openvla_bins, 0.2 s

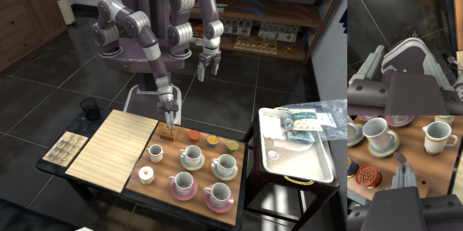R -12 55 952, 17 97 -16, -98 15 -13, 5. L 165 -198 1006, 1 69 73, -80 44 -41, 78. Base. Camera 822, -1 -69 -73

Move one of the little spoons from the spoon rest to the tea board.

128 129 129 128 128 128 0 128 128 128 128 128 128 212 128 128 128
